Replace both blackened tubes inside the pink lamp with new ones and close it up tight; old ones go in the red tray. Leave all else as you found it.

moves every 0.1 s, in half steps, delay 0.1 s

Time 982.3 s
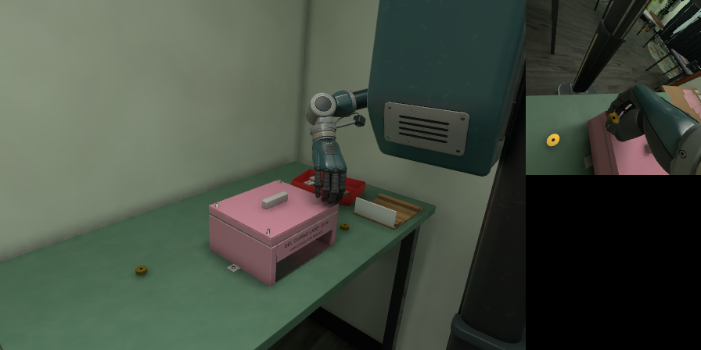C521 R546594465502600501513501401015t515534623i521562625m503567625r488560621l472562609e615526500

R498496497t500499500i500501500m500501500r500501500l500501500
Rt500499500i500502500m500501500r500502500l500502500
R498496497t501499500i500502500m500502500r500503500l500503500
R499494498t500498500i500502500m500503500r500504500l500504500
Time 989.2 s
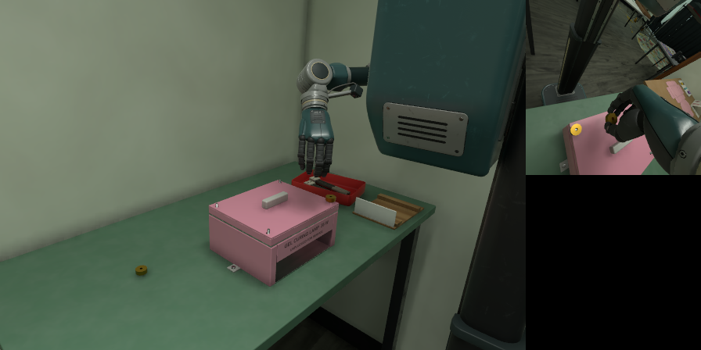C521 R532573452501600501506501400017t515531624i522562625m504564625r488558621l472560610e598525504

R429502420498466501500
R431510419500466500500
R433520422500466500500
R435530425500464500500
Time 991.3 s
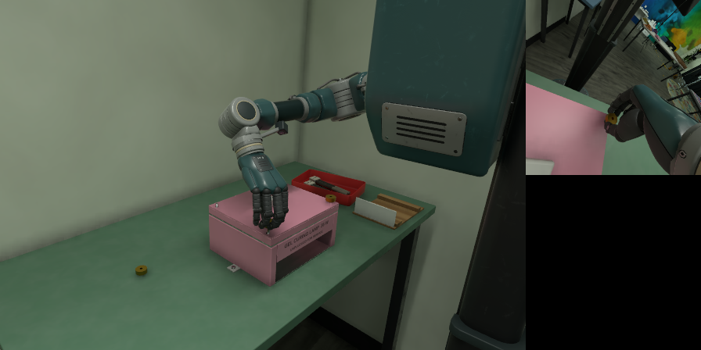C521 R506591424500600497555497416017t515531624i521562625m504564625r488558621l472560610e554539490

R501510497
R501510497
R501508497502522499500
R501504497501564497500
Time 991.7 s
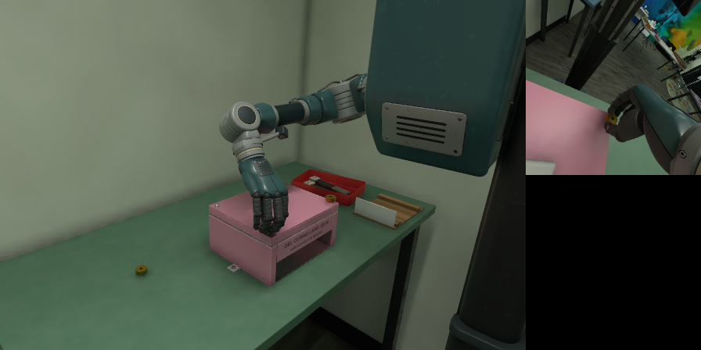C521 R506593424500600497550497413017t515531624i521562625m504564625r488558621l472560610e556541490

R501502497501592497500
R499502498501602497500e588506527
R498500497499580498500
R497500499497540499500
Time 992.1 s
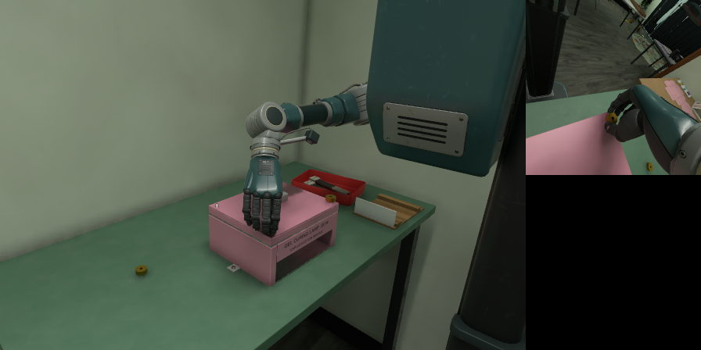C521 R506593424500600497491497400017t515532624i521563625m504565625r488558621l472560610e569542495

Rt501510497m500493497
hold
hold
R497500499t500505499i500497499m500497499
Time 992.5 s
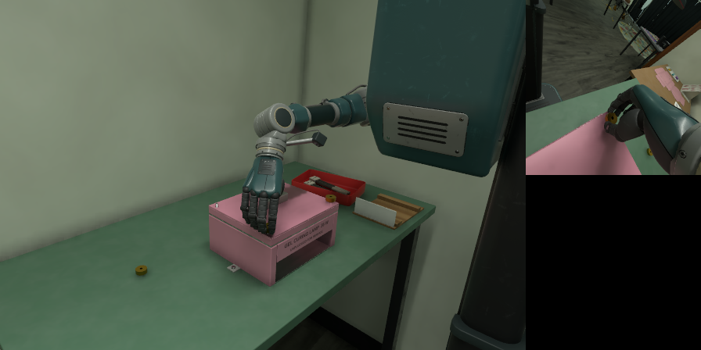C521 R506593424499600496482496402017t516532624i521563625m504564625r488558621l472560610e574543496

R496500501504500499500t499500500i500499500m500500501
R492500513512500499500t499499500i500501500m500501500r500501500l500501500
R487498523519500499500t499498500i500501500m500502500r500502500l500502500
R474500522516500499500t500497500i499499499m500501499r500503500l500503500
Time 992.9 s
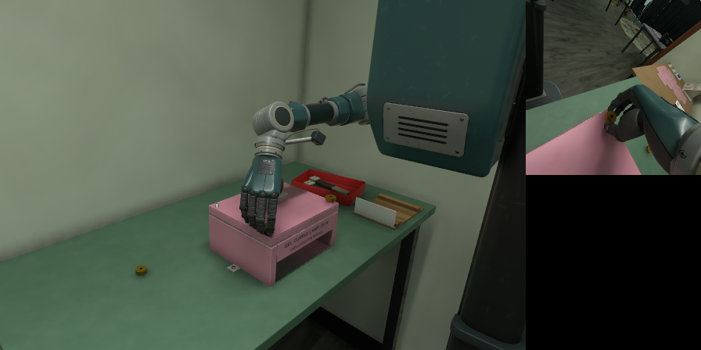C521 R505593425500600500482500402022t516531624i522570627m504567626r488558621l472561610e573542496

R468502510t500497500i499495498m500501499r500504500l500504500
R500502471t500492500i498497498m500507500r500512500l500512500
R546498440m500505500r500512500l500512500
R581498470t500494500
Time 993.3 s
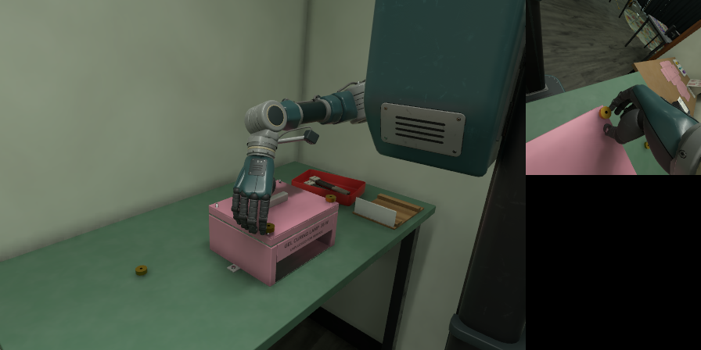C521 R505593422500600506481506402035t514522624i521571625m504572625r488569621l472572610e569542495

R582500522i500502500r500504500
R525500541e541480518
R455500533e478486503
R413500518
